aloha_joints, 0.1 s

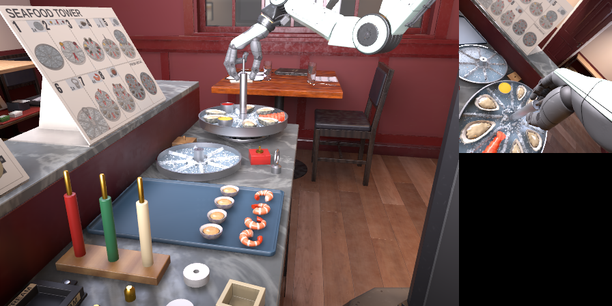R joints 79 31 80 28 -87 -49, 302 -604 209, -1 -1 -100, 90 -44 0, 32, tips 19 30 149, 31 81 150, 8 82 150, -13 49 79. Torso joints 782. Base. Camera 959 430 404, -47 -81 -36, -86 50 0
[1.387, 0.543, 1.403, 0.493, -1.521, -0.851, 0.28, 0.019, 0.030, 0.149, 0.031, 0.081, 0.150, 0.008, 0.082, 0.150, -0.013, 0.049, 0.079, 0.782, 0.000, 0.000, 0.000]

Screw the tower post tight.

[1.411, 0.655, 1.204, 0.614, -1.632, -1.165, 0.28, 0.019, 0.030, 0.148, 0.031, 0.081, 0.150, 0.008, 0.083, 0.150, -0.013, 0.049, 0.079, 0.782, 0.000, 0.000, 0.000]
